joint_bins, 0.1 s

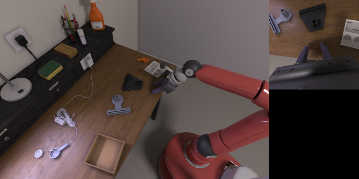R joints 136 27 142 118 -1 49 154, 433 6 26, 53 31 -79, 50 -87 0, 42. Torso joints 153. Camera 188 413 662, 41 -41 -81, -72 -69 -1

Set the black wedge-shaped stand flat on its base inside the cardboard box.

123 124 122 124 132 125 125 97 128
